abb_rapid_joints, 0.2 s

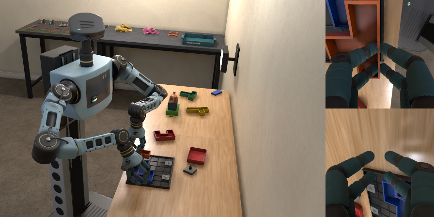R joints 56 62 -79 127 -142 70 60, 466 -196 87, 50 5 -86, -85 -18 -50, 14, tips 19 -15 131, 19 15 130, -19 14 131, -19 -15 131. L joints 51 25 -78 121 56 -102 105, 312 28 67, 0 0 -100, -96 -29 0, 0, tips 19 5 130, 19 -8 130, -19 -7 130, -19 5 130. Torso joints 673. Base. Camera 1003 -1264 1034, -35 82 -45, 91 42 5
T_ROB_R: MoveAbsJ [55.8,62.2,-78.6,126.9,-141.6,69.7,59.6], vmax, fine, tool0;
T_ROB_R: g_MoveTo 13.9;
T_ROB_R: Set_thumb [18.7,-15.2,130.7];
T_ROB_R: Set_index [18.6,14.9,130.4];
T_ROB_R: Set_middle [-18.6,14.5,130.7];
T_ROB_R: Set_ring [-18.6,-15.1,130.6];
T_ROB_L: MoveAbsJ [51.0,25.2,-78.1,120.6,56.3,-101.8,104.6], vmax, fine, tool0;
T_ROB_L: g_MoveTo 0.0;
T_ROB_L: Set_thumb [18.8,4.6,129.7];
T_ROB_L: Set_index [18.6,-7.7,130.0];
T_ROB_L: Set_middle [-18.6,-7.2,130.3];
T_ROB_L: Set_ring [-18.6,5.0,130.2];
Set_torso [673.3];
Set_base [0.0,0.0,0.0];

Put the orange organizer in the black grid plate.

T_ROB_R: g_MoveTo 14.1;
T_ROB_R: Set_thumb [18.7,-14.7,130.7];
T_ROB_R: Set_index [18.6,14.9,130.3];
T_ROB_R: Set_middle [-18.6,15.1,130.8];
T_ROB_R: Set_ring [-18.6,-14.9,130.7];
T_ROB_L: MoveAbsJ [50.0,25.6,-79.4,120.0,54.1,-100.1,104.2], vmax, fine, tool0;
T_ROB_L: Set_thumb [18.8,-17.5,115.7];
T_ROB_L: Set_index [18.6,28.1,103.0];
T_ROB_L: Set_middle [-18.6,28.3,102.2];
T_ROB_L: Set_ring [-18.6,-28.8,102.4];
Set_base [0.1,-0.1,0.0];
